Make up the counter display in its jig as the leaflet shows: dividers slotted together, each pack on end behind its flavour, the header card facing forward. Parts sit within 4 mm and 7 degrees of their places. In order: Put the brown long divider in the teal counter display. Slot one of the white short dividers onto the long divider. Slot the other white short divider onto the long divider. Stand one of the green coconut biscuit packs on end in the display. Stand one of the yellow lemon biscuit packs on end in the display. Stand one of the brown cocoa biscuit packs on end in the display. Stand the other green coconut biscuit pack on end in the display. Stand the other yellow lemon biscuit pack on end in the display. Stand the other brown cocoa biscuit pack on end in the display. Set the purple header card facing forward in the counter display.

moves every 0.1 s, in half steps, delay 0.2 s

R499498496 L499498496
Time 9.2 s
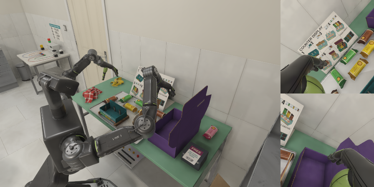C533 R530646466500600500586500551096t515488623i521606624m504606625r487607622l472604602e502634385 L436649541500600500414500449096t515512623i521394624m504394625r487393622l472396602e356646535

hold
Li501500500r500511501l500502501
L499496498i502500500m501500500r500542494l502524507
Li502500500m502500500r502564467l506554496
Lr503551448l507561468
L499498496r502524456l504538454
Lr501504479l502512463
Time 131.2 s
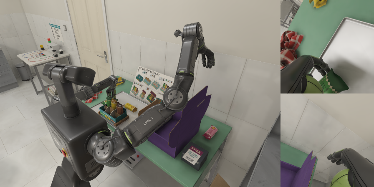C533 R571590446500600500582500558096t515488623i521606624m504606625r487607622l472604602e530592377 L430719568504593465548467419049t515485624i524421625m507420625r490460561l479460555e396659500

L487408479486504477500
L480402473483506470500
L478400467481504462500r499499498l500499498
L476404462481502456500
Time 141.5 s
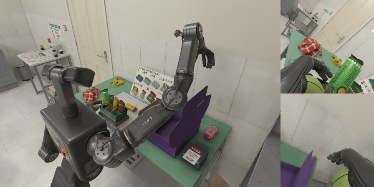C533 R571590445500600500582500558096t515488623i521606624m504606625r487607622l472604602e530592378 L419697519568516572573499432027t515473624i524431625m506432625r490459563l479459557e359705410

L502496499i500501500r500500502l500501501
Lr500501501
Lr500501501l500501501
Li500502499
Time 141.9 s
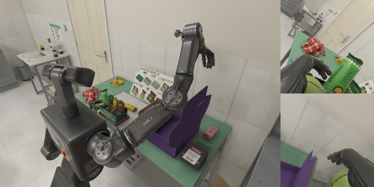C533 R571590445500600500582500558096t515488623i521606624m504606625r487607622l472604602e530592378 L420696520565519574576496435033t515477624i524428626m506430625r490459565l478460559e360706412

Li500503499
hold
hold
L503490501496494499500t500510500i500491500m500490500e505506521
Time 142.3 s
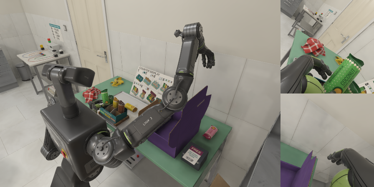C533 R571590445500600500582500558096t515488623i521606624m504606625r487607622l472604602e530592378 L420696519565519574576496435033t515477624i524429625m506430625r490460566l478461559e360706412

L506482504489486499500t500512500i500489500e512510542
L509478508487482498500i500489500e520512552
L511480507487484498500t500503500i499494500e525512555
L509480508487484498500i500499500e528514558
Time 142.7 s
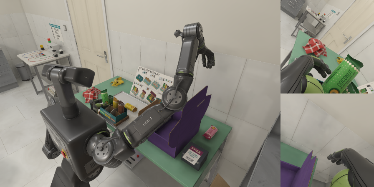C533 R571590445500600500582500558096t515488623i521606624m504606625r487607622l472604602e530592378 L420694520560522577580493440051t515486624i524420625m507421625r490460566l478461559e362707419

L507478508487484498500t500498500i500502500e535512558
L506478511487482498500i500503500e545510552
L506482511489484499500e544506548
L503488508494490500500e526502531
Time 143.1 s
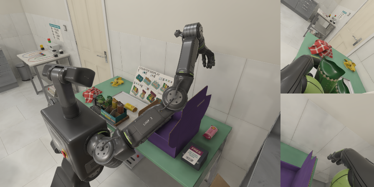C533 R571590445500600500582500558096t515488623i521606624m504606625r487607622l472604602e530592378 L422690523550529582587486452054t515487624i524418625m507419625r490460566l478461559e370710431

hold
Lr499500501
hold
hold
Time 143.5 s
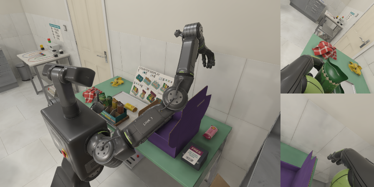C533 R571590445500600500582500558096t515488623i521606624m504606625r487607622l472604602e530592378 L422688524545533583590485458052t515487624i523419625m507419625r490460566l478461559e373710435

L497494499
L495492498499502498500
L492488496
L490484495501502497500
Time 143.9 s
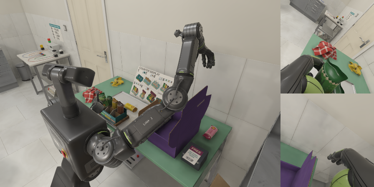C533 R571590445500600500582500558096t515488623i521606624m504606625r487607622l472604602e530592378 L422688524545532583589485458052t515487624i523419625m507419625r489460566l478461559e373710435

L489482493r501500500
L489482493501500497500
L490486497501500497500
L495490498
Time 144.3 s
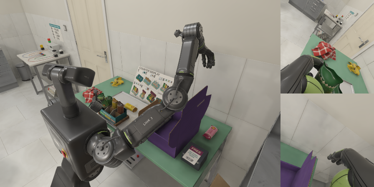C533 R571590445500600500582500558096t515488623i521606624m504606625r487607622l472604602e530592378 L420685523546531583589483457052t515487624i523419625m507419625r490460566l478461559e372710434

L497494497
hold
hold
Lr500500499
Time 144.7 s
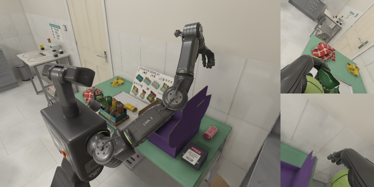C533 R571590445500600500582500558096t515488623i521606624m504606625r487607622l472604602e530592378 L419683523547531583588482457052t515487624i523419625m507419625r490460566l478461559e372710434

Lt500495500i500505500m500505500
hold
Li500505500m500505500
Lt500501500i500505500m500499500
Li500505500r500500501
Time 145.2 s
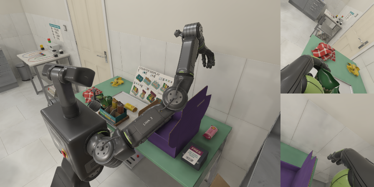C533 R571590445500600500582500558096t515488623i521606624m504606625r487607622l472604602e530592378 L419683523547531583588483457047t515484625i523423625m507422626r490460566l478461559e372710434

Lt500499499i500499500m500502499
Lt501487498i500503499m499507498r500500499l501500499
Lt502476495i499507498m499512497r500500497l501500497
Lt502470493i499513497m499515496
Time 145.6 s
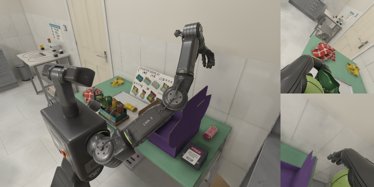C533 R571590445500600500582500558096t515488623i521606624m504606625r487607622l472604602e530592378 L419683523547531583588483457047t515485624i523426625m507422625r490460566l478461559e372710434

Lr500500497
Lt501471493i499512498m500515496r499500497l500500498
Li499510498l500500498
Lr500500497l500499498
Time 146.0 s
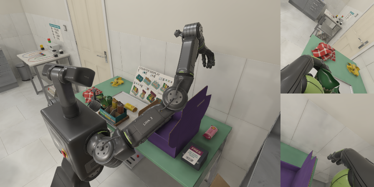C533 R571590445500600500582500558096t515488623i521606624m504606625r487607622l472604602e530592378 L419683523547531583588483457041t516482624i523429624m506424625r491459563l479461557e372710434

Lt501471492m499513496l501499498
L496494499r500499497l500499498
L494490500
L494484502500502500500t500471492r499499497l500500498
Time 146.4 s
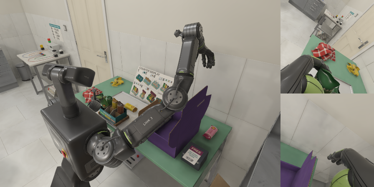C533 R571590445500600500582500558096t515488623i521606624m504606625r487607622l472604602e530592378 L419683523547531583588483457040t516482624i523429624m507425625r490459560l479460554e371710435

L494480502501504504500
L496484501501508508500e482494521
L502488499499514511500r500500498l500499499
L504490499498516513500
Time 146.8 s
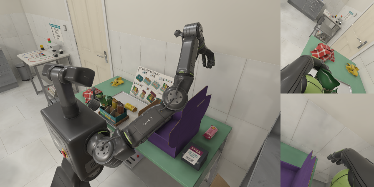C533 R571590445500600500582500558096t515488623i521606624m504606625r487607622l472604602e530592378 L418680524548531582588484455040t516482624i523429624m506425625r490457558l479459552e370709437

L504490499499516515500
L506492498501516515500
L506492500501516515500
L506492500501516515500
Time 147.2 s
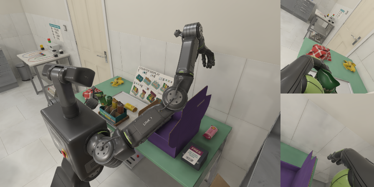C533 R571590445500600500582500558096t515488623i521606624m504606625r487607622l472604602e530592378 L420679524554537576583493445040t516482624i523429624m506425625r490457557l478458551e364707441

L506492498498516513500t499471492r500500499
L503492497499512511500
L501494497500508506500e484490516
L501496497499504504500
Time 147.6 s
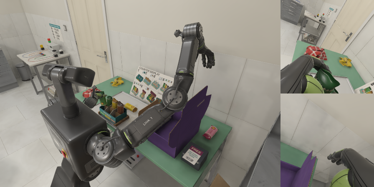C533 R571590445500600500582500558096t515488623i521606624m504606625r487607622l472604602e530592378 L421678524558543569576501435040t516482624i523429624m506425625r490457557l478458551e360705444

hold
Lt498471492i499509499
hold
hold
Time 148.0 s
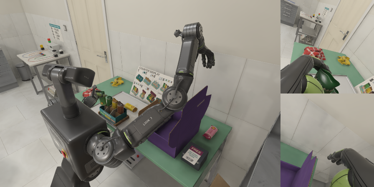C533 R571590445500600500582500558096t515488623i521606624m504606625r487607622l472604602e530592378 L422678523558545568575503434040t516482624i523429624m506425625r490456557l478458551e359704446

L500500500
L504502501499500503500
L507506502498500505500
L510508503496500506500
L508512504495502504500
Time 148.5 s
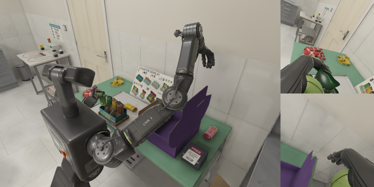C533 R571590445500600500582500558096t515488623i521606624m504606625r487607622l472604602e530592378 L422678524558546567575503434040t516482624i523429625m506425625r490456557l478458551e360704447

L503514503495504504500
L501516504495504504500
L499516504494504502500t497471492
L499512503496504501500
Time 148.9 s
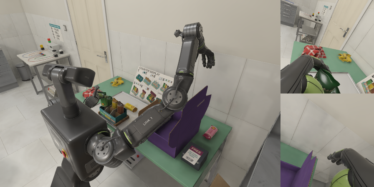C533 R571590445500600500582500558096t515488623i521606624m504606625r487607622l472604602e530592378 L424682525557551564573503432040t516482624i523429625m506425625r490456557l478458551e360704448

L500508500496504501500
hold
hold
hold
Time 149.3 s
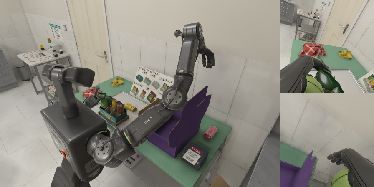C533 R571590445500600500582500558096t515488623i521606624m504606625r487607622l472604602e530592378 L424685526559553561571502430040t515482624i523429625m506425625r490456557l478458551e359704447

hold
hold
L499496498
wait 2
L499500496502502499500
L498502494503506497500
L498504494503514497500e464486487
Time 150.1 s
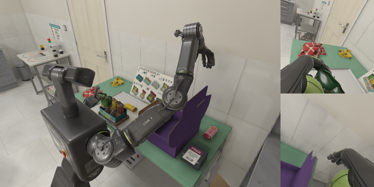C533 R571590445500600500582500558096t515488623i521606624m504606625r487607622l472604602e530592378 L424685526559553561571502430040t515482624i523429625m506425625r490456557l478458551e359703447

L496508495504520499500
L496510495502524499500
L497508497500524500500
L497508497500526500500e444462498
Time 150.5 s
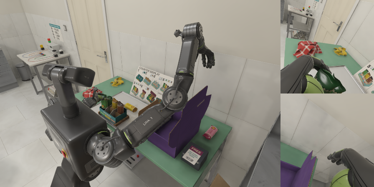C533 R571590445500600500582500558096t515488623i521606624m504606625r487607622l472604602e530592378 L424687524568551553561502421040t515482624i523429625m506425625r490456557l478458551e349700444

L497508497500528500500e442458498
L497508497500526500500e449460498
L497510497502522499500e458464500
L499514496502516499500
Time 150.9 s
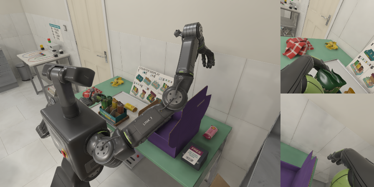C533 R571590445500600500582500558096t515488623i521606624m504606625r487607622l472604602e530592378 L424690524577551538544502410040t515482624i523429625m506425625r490456557l478458551e338691443

L499520498500510500500
L499522498
L499522498
L499516498
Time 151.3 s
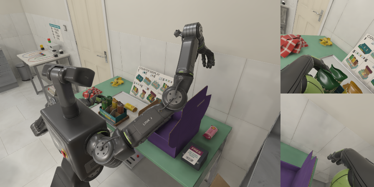C533 R571590445500600500582500558096t515488623i521606624m504606625r487607622l472604602e530592378 L424694523580551532536502407040t515482624i523429625m506425625r490456557l478458551e334688442

L499508498
hold
hold
hold
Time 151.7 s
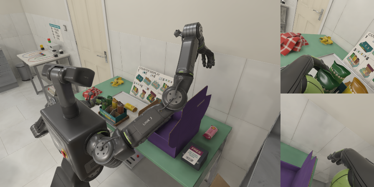C533 R571590445500600500582500558096t515488623i521606624m504606625r487607622l472604602e530592378 L424696523580551532536502407040t515482624i523429625m506425625r490456557l478458551e334689440

Lt497478495i500506499m500509498
Lt499492499i500502500m500503499
Lt500501500i500499500m500499500r500500501
Lt500503500i500497500m500497500r500500501
L499498498t500504500i500494500m500495500r500499500
L499496498t499505500i500489501m500492500r500501502l500501504
Li500488501m500496500r500503506l500501503
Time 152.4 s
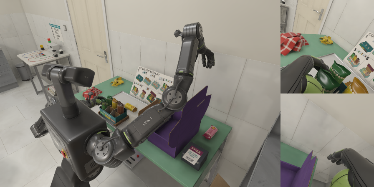C533 R571590445500600500582500558096t515488623i521606624m504606625r487607622l472604602e530592378 L424697523580551532536502407047t515486624i523428624m507422625r490456557l478458551e334689440

Lt500501500i500488501r500502504l501502506
L501490497r500503504l500501503
L499482498i501495500r500502503l500500503
L497466497t500499500i501501500r500501503l500500502
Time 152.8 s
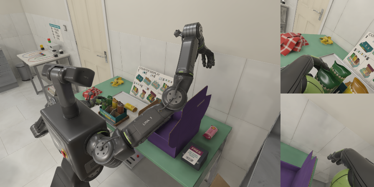C533 R571590445500600500582500558096t515488623i521606624m504606625r487607622l472604602e530592378 L424696523580551532536502407058t515489624i523414626m507418625r490459562l479460557e334689441

L497452497i500504500l501501502
L503446509501500502500i500505500r500499502l501500501e490478544
L511446526503502503500l501500501e499472564
L524454545508502510500l500500501e511472583
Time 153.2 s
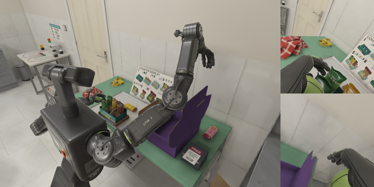C533 R571590445500600500582500558096t515488623i521606624m504606625r487607622l472604602e530592378 L424687524580551532536502407056t515488624i524417626m507418625r490460565l479461559e333686446

L538464555512504521500e525470597
L552470546515508531500e534460605
L557476531515512539500e539452601
L558484516514516548500e544452593
